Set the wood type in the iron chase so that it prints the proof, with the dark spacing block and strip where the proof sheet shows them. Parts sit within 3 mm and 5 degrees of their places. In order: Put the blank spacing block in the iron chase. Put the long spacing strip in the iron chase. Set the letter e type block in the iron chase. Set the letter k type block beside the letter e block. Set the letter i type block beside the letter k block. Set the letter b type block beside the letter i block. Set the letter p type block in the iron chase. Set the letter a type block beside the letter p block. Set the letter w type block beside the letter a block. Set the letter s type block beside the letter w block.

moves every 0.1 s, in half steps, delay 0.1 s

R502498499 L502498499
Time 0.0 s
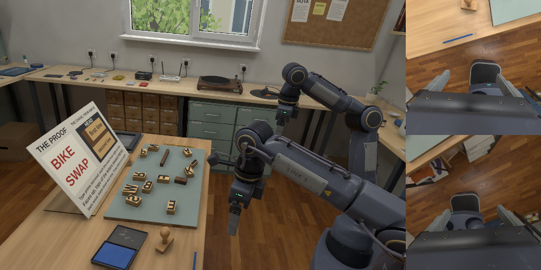C527 R576602456500600500539500592110e647577455 L531622370500600500539500592110e593577324

R502496499 L502496499
R502488499e500490500 L502488499e498490501
R502478499e500478500 L503478501e500478500
R503466501e501464502 L503466501e500464500
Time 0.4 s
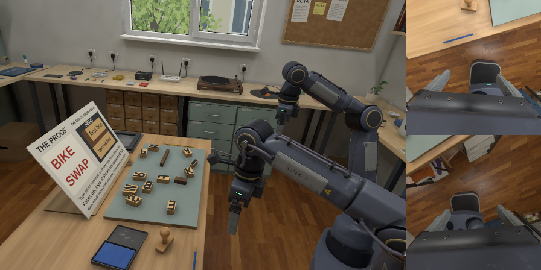C527 R576601456500600500539500592110e647576455 L531620370500600500539500592110e593577324

R503458501e500458500 L502458499e500458500
R502450499e497456499 L502448499e498456501
R502444499e494454494 L502442499e498456504
R502446499e497454490 L502446499e499456503
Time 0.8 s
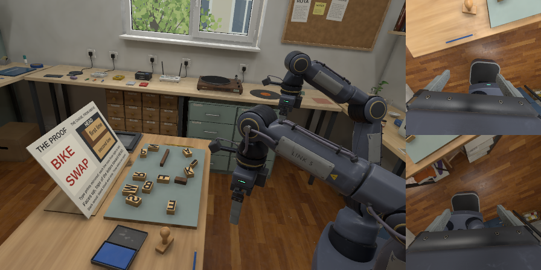C527 R576592456500600500539500592110e646568455 L531611370500600500539500592110e593569324

R503452498e499456494 L503454501e498456501
R503454498e500456500 L502456499e500456500
R503456501e499456503 L502456499e500456500
R503454501e500456500 L503454501e500456500
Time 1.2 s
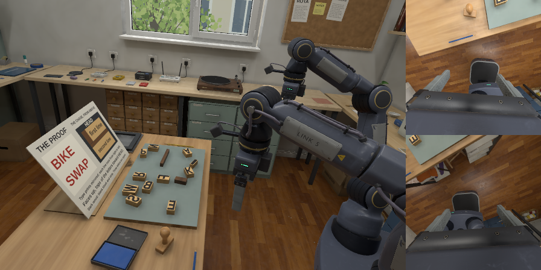C527 R576581456500600500539500592110e646558454 L531601370500600500539500592110e593559325

R503454501e499456498 L503454501e498456501
R502452499e499454498 L502452499e498454501
R502454499e498456501 L502454499e500456500
R502454499e499456503 L502454499e500456500
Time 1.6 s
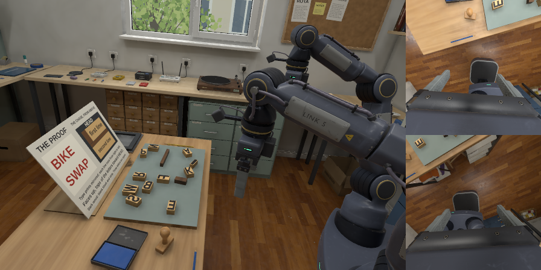C527 R576572456500600500539500592110e646549454 L531591370500600500539500592110e593550325

R502456499e499456503 L502454499e500456500
R502454499e499456498 L503454498e500456500
R503454501e499456498 L504454500e500456500
R504454500e499456503 L503454501e498454501
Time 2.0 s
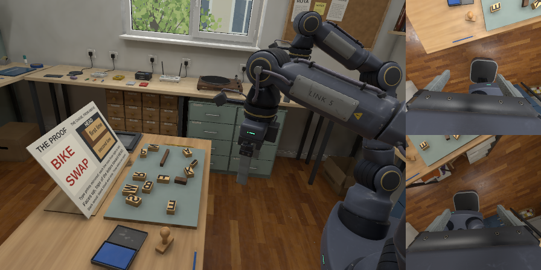C527 R575564456500600500539500592110e646540454 L531583370500600500539500592110e593540324

R503456498e500458504 L503456501e499456503
R502454499e499456498 L502454499e499456503
R502458499e498458504 L502456499e500456500
R502466499e502458508 L502466499e499456498
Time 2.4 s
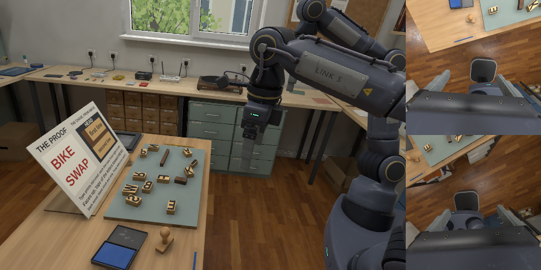C527 R576553456500600500539500592110e646530454 L531572370500600500539500592110e593531325

R503476501e504466507 L502476499e501466497
R503486501e503482501 Le500482500
hold
L503496501
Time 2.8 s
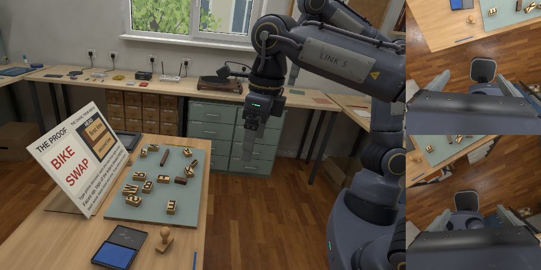C527 R576549456500600500539500592110e647523455 L531569370500600500539500592110e593524324

R503498498
R503498498
hold
B500498502
B500495507
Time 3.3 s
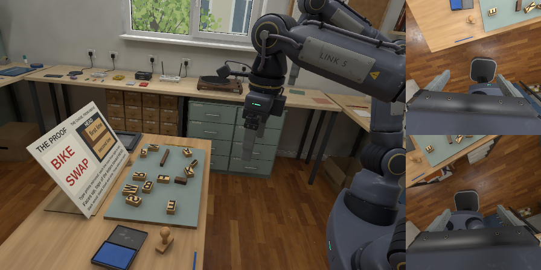C527 R576549456500600500539500592110e647523455 L531569370500600500539500592110e593524324

B500490513
B499484520
B499479527
B499475533
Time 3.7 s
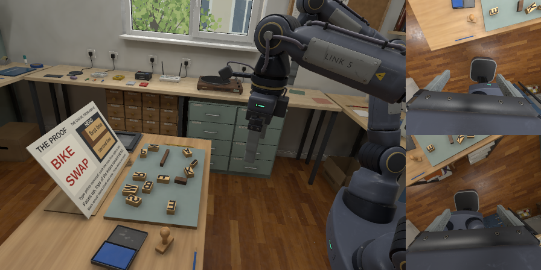C527 R574549456500600500536500593110e646523458 L533569369500600500536500593110e596524326

B500470539
B500465545
B500460551
B500456557
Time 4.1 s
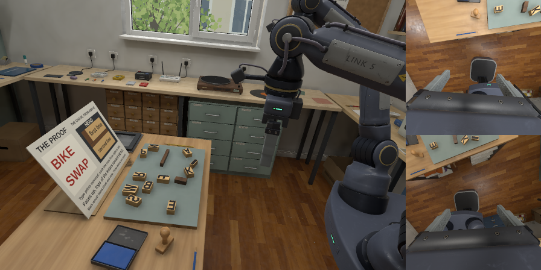C527 R571549458500600500526500597110e642523468 L539569367500600500526500597110e607524331

B501453561
B501449567
B501446570
B501444574
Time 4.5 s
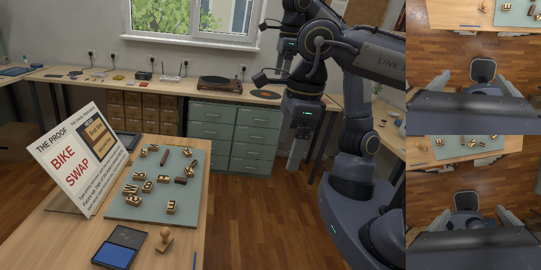C527 R565549461500600500508500600110e633523482 L550568365500600500508500600110e623524342

B501441577
B501437582
B501437582
B502435585
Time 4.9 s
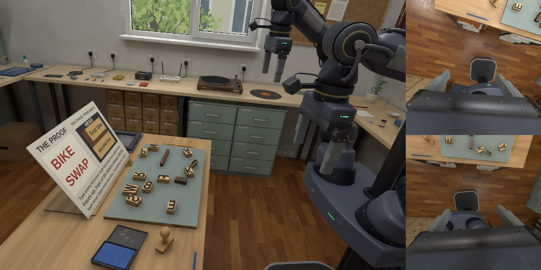C527 R558549462500600500489500599110e618523498 L561569365500600500489500599110e640524359

B502434586
B502432588
B502431589
B502432588
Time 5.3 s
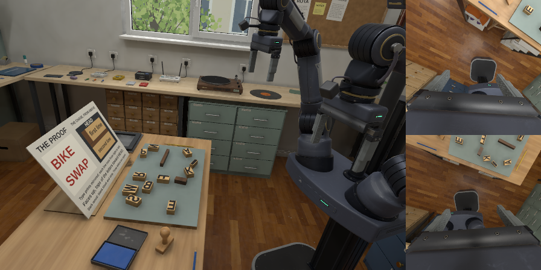C527 R548549461500600500461500592110e598523511 L578569369500600500461500592110e654524382

B503431589
B503434586
B502434586
B502435585
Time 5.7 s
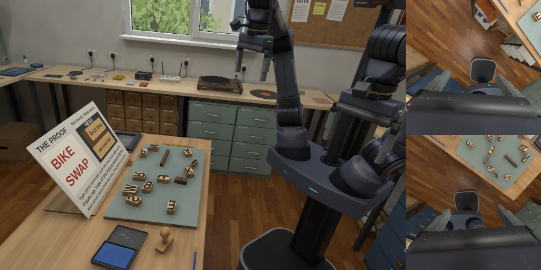C527 R538549458500600500439500580110e574523519 L591568377500600500439500580110e661524408

B501437582
B501441577
B501443575
B501445572
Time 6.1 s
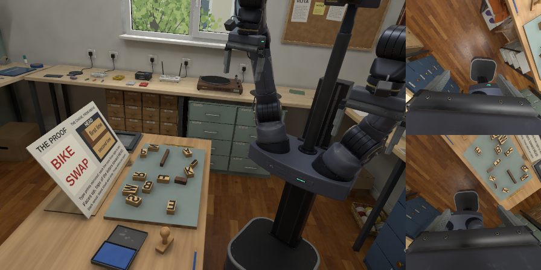C527 R531549454500600500422500563110e552523521 L602568387500600500422500563110e662524434

B501448567
B501452562
B501455559
B500461551
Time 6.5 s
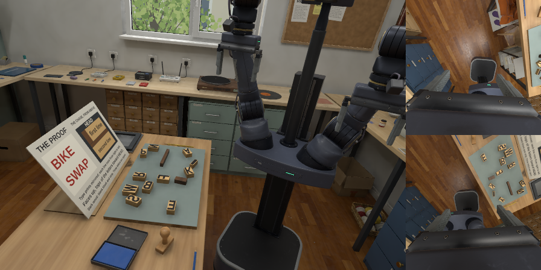C527 R527549449500600500412500548110e532523519 L608568396500600500412500548110e658524455

B500465546
B499468541
B499473534
B499479528
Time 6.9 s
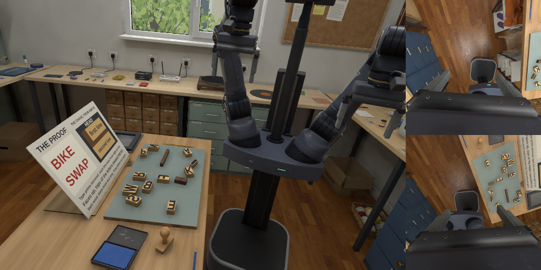C527 R523549444500600500406500533110e520523515 L612568404500600500406500533110e653524469

B500484522
B500489515
B500493508
hold
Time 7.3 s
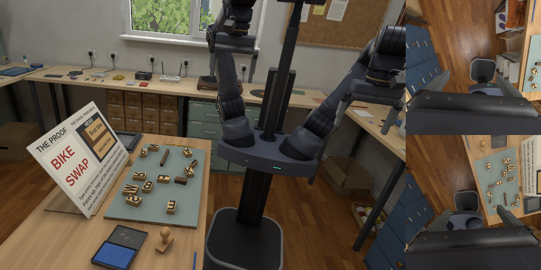C527 R522549442500600500404500527110e514523512 L613568408500600500404500527110e650524476

hold
hold
hold
hold
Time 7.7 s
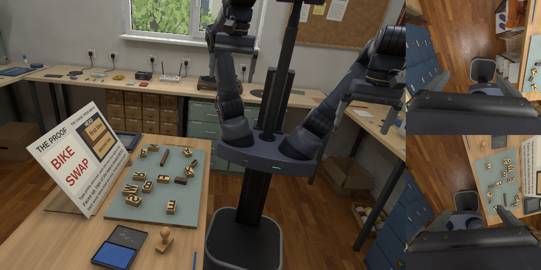C527 R522549441500600500404500526110e513523512 L613568409500600500404500526110e650524476

R494514506
R488534507
R479558512
R472576515500498500460
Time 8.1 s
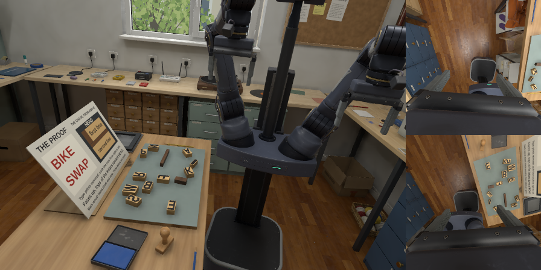C527 R521553442500600500404500527110e512523514 L613568409500600500404500526110e650524476

R466592518500498500460
R465596519500498500460
R465598519
R464598517497498499462
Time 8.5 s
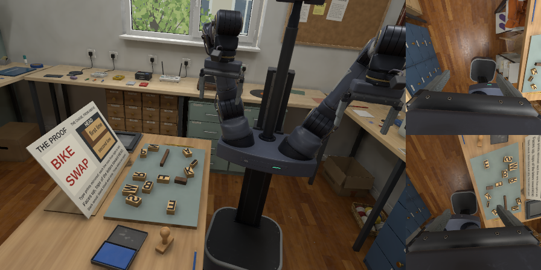C527 R515568444500600500403500525109e510523522 L613568409500600500404500526110e650524476

R464600517
R465598519500498500500
R466598518
R465596516500498500500
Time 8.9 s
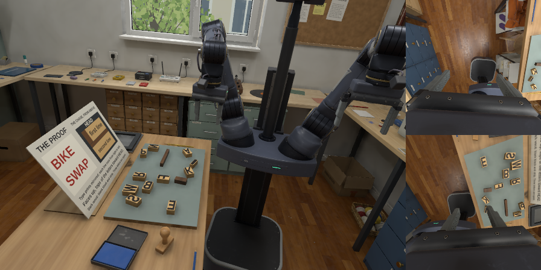C527 R507592448500600500403500524064e508523526 L613568409500600500404500526110e650524476

R464598517
R465598519498498501500
R466598518
R465598516500498500500
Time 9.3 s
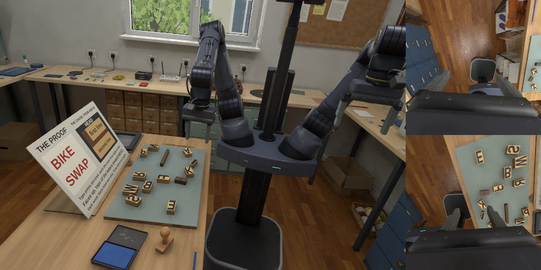C527 R500611451501600500403500523064e507524523 L613568409500600500404500526110e650524476

R464598517500498500500
R464598517
R468590517498498501500
R470584516
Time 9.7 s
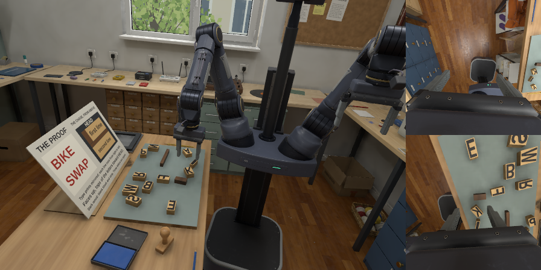C527 R492634455501600500402500522064e503527515 L613568409500600500404500526110e650524476

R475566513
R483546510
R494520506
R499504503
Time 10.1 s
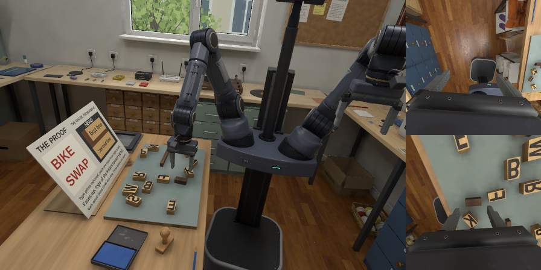C527 R486649457500600500402500521064e499531507 L613568409500600500404500526110e650524476

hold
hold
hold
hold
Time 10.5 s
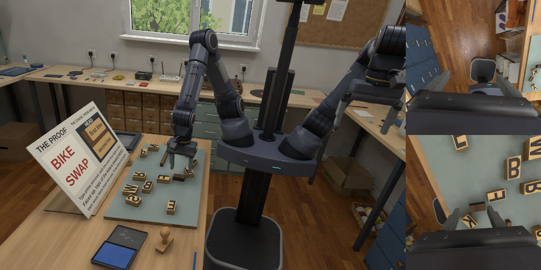C527 R486650457500600500402500521064e499531506 L613568409500600500404500526110e650524476

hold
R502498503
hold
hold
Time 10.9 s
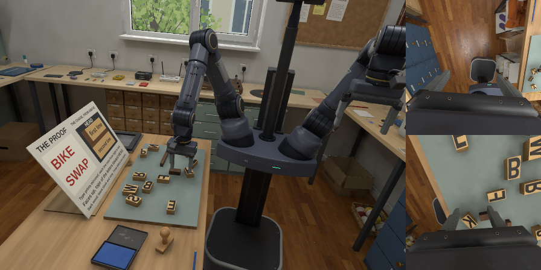C527 R486650457500600500402500521064e499531506 L613568409500600500404500526110e650524476

hold
R493502516500494500500
R483508534500490500500
R473516556500484500500
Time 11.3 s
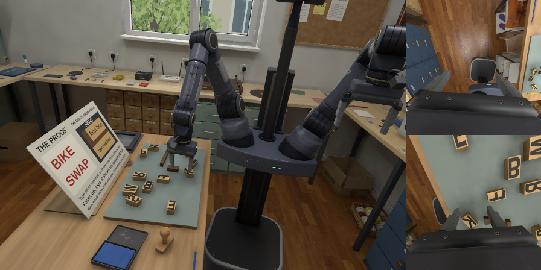C527 R486650458500600500402500519064e499531507 L613568408500600500404500526110e650524476

R469520568500482500491
R470518562500484500500
R477510544500488500500
R488504523
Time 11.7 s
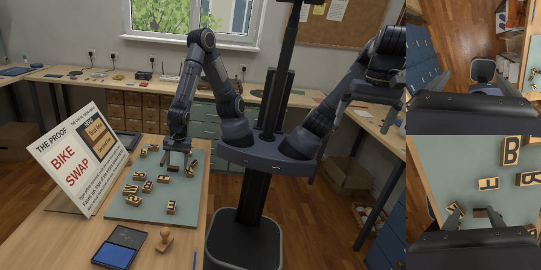C527 R480654470500600500400500508062e496531512 L613568409500600500404500526110e650524476

R497502511501498502500
hold
hold
hold
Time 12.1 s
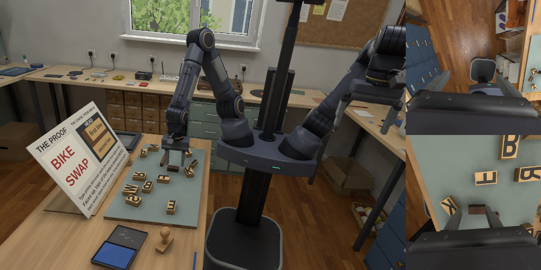C527 R478655473500600500400500505055e496531513 L613568409500600500404500526110e650524476

hold
R498498508500504500500
R493498516500508500509
R489498521500510500500
R491498520500510500500
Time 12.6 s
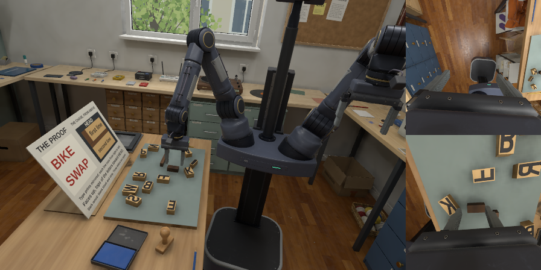C527 R477655475500600500400500509055e496530514 L613568409500600500404500526110e650524476

R494498513
hold
hold
hold
hold
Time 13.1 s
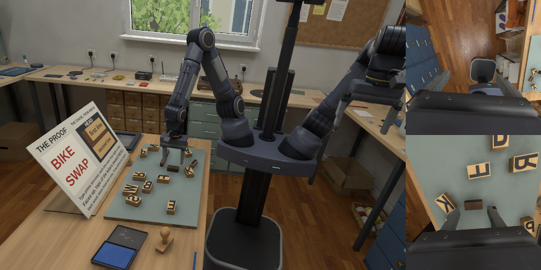C527 R476655477500600500401500512064e496530515 L613568409500600500404500526110e650524476

hold
R501510502
R501520502
R501522502
R501520502
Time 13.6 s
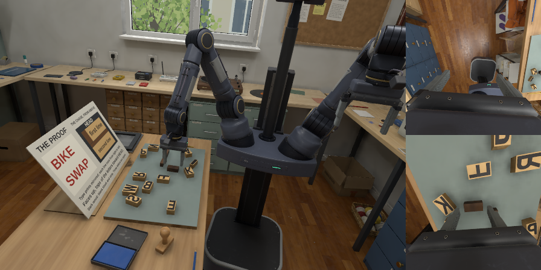C527 R476657477500600500401500512064e495531513 L613568409500600500404500526110e650524476

R501520502
R501518502
R501510502
R501504502
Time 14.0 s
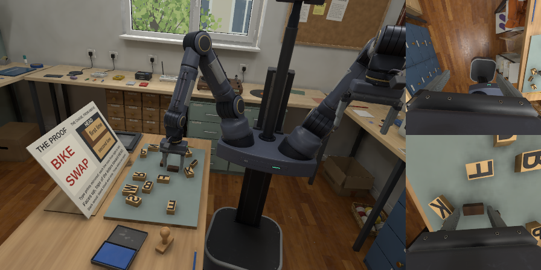C527 R476661477500600500401500512064e493533510 L613568409500600500404500526110e650524476

R501502502
hold
hold
R501498502499500498482
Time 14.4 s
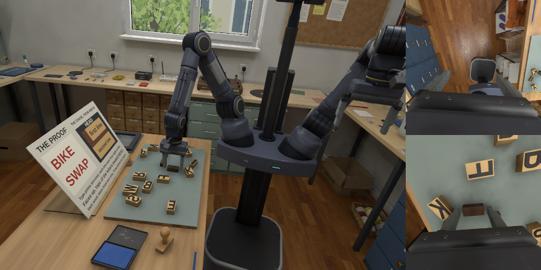C527 R476662477500600500401500512064e492534509 L613568409500600500404500526110e650524476

hold
hold
hold
hold
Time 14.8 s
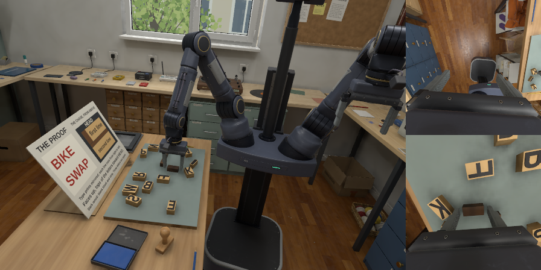C527 R476662477501600500401501512057e492534510 L613568409500600500404500526110e650524476

hold
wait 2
R501480502
R498460504
R486440515500498500500
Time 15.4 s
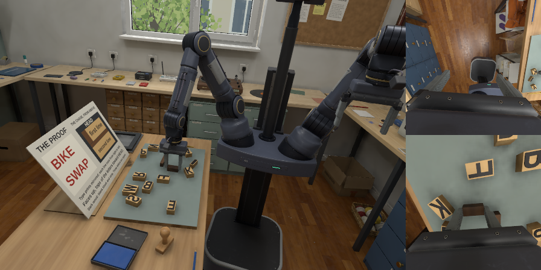C527 R476661477501600500401501512049e493533511 L613568408500600500404500526110e650524476

R468434528
R443452548500498500500
R423482563
R414498575500498500500
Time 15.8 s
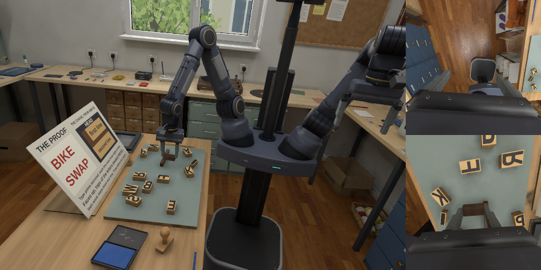C527 R469649483501600500401501511049e497528522 L613568409500600500404500526110e650524476

R416500578
R418498582501496502500
R418498582
R417498580
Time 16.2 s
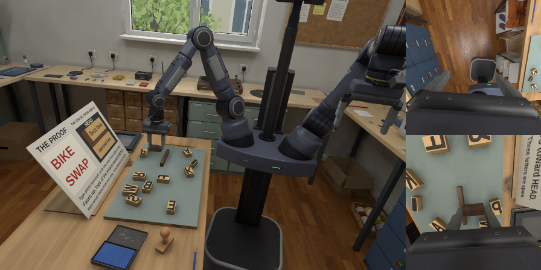C527 R452649499501600500400501509049e494530525 L613568409500600500404500526110e650524476

R416498578501498502500
R411498572501496502500
R408500565
R403500556500498500500
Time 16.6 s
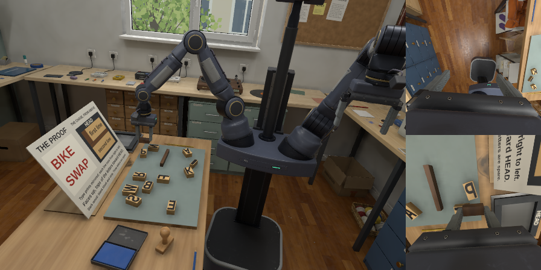C527 R437649513501600500400501508049e488534526 L613568409500600500404500526110e650524476

R397498546498498501500
R390498531498496501500
R391500517
R396506506501498502500
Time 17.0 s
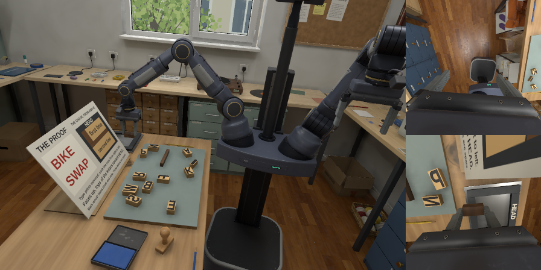C527 R413649524501600500400501505049e476544527 L613568409500600500404500526110e650524476

R407512500
R439524499
R469532500
R491522501
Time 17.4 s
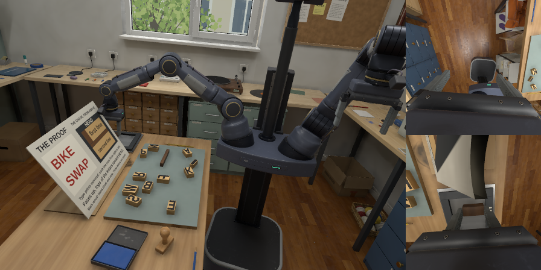C527 R394652525501600500400501504049e464560525 L613568409500600500404500526110e650524476

hold
hold
hold
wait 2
R503508501500498500500
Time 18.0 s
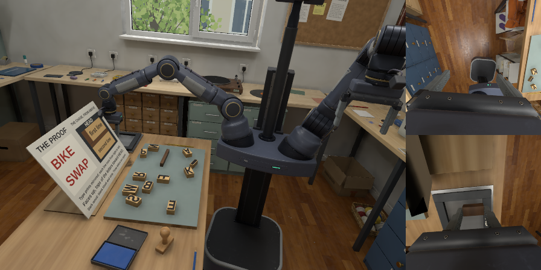C527 R392655525500600500400500504049e463562525 L613568409500600500404500526110e650524476

R503520501
R501524502
R501522502
R503518501
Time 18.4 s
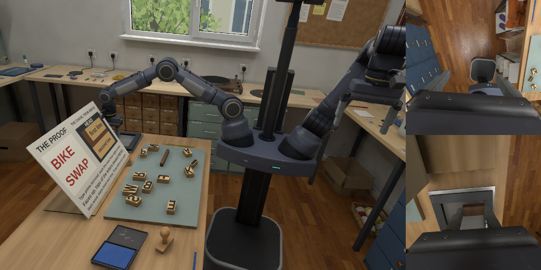C527 R392659525501600500400501503049e462564525 L613568409500600500404500526110e650524476

R503514501
R499508498
R498506497
R499506498
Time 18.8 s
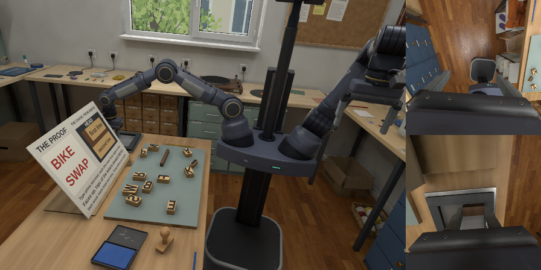C527 R392663525501600500400501503049e461566525 L613568409500600500404500526110e650524476

hold
R501500502
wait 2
R503498501500500500510
R503498501500500500505
hold
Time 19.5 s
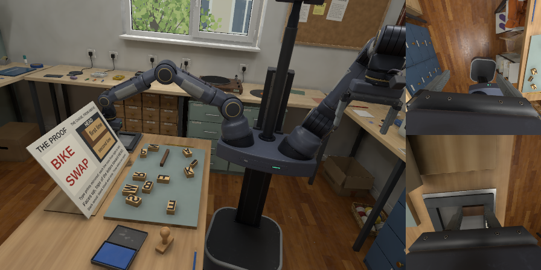C527 R392664524501600500400501503049e460567525 L613568409500600500404500526110e650524476

hold
hold
hold
hold
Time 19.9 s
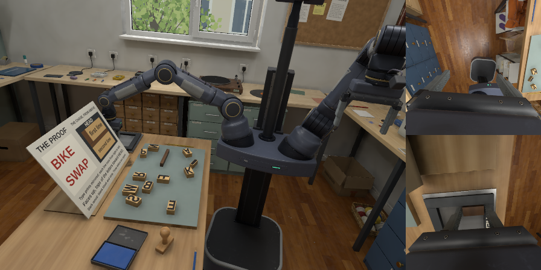C527 R392664524501600500400501503054e460567525 L613568409500600500404500526110e650524476

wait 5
R504496502
hold
hold
hold
R503480501
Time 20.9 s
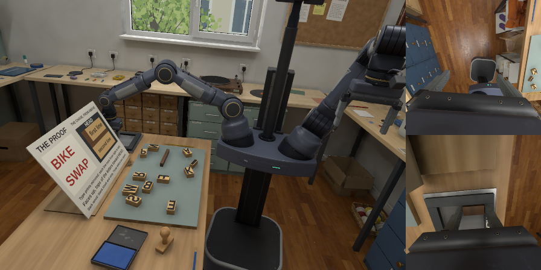C527 R392663524501600500400501503054e460567525 L613568409500600500404500526110e650524476

R505458501
R523436503
R547430504500502500474
R578448505
